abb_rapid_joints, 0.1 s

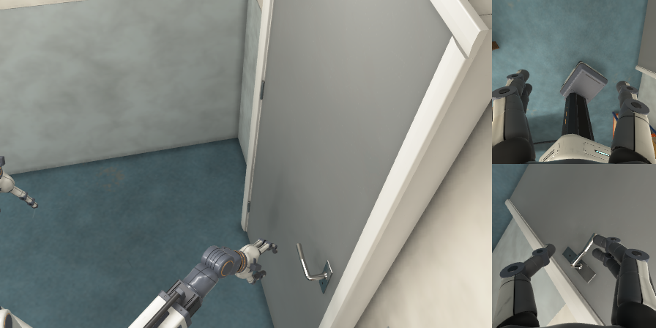R joints 9 95 28 -14 -54 -6, 643 -309 1059, 62 -30 -73, 78 13 61, 56, tips 0 -37 145, 12 36 147, -12 36 147. L joints 37 107 17 0 -107 84, 385 421 1084, 1 -1 -100, 51 -86 1, 126, tips 0 75 145, 12 -74 147, -12 -74 147. Torso joints 689. Camera -54 -558 2541, 53 26 -81, 51 -86 6
T_ROB_R: MoveAbsJ [8.6,95.0,27.7,-14.3,-53.8,-5.7], vmax, fine, tool0;
T_ROB_R: g_MoveTo 56.3;
T_ROB_R: Set_thumb [0.0,-37.2,145.5];
T_ROB_R: Set_index [11.5,36.2,146.7];
T_ROB_R: Set_middle [-11.5,36.2,146.7];
T_ROB_L: MoveAbsJ [37.1,107.3,17.5,0.5,-107.2,83.7], vmax, fine, tool0;
T_ROB_L: g_MoveTo 126.1;
T_ROB_L: Set_thumb [0.0,75.1,145.4];
T_ROB_L: Set_index [11.5,-74.1,146.5];
T_ROB_L: Set_middle [-11.5,-74.1,146.5];
Set_torso [689.3];

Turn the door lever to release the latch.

T_ROB_R: MoveAbsJ [7.3,92.1,32.4,-24.6,-47.6,16.5], vmax, fine, tool0;
T_ROB_R: g_MoveTo 62.1;
T_ROB_R: Set_thumb [0.0,-40.3,146.0];
T_ROB_R: Set_index [11.5,39.2,146.9];
T_ROB_R: Set_middle [-11.5,39.2,146.9];
T_ROB_L: MoveAbsJ [41.6,107.2,13.1,-0.1,-107.2,83.6], vmax, fine, tool0;
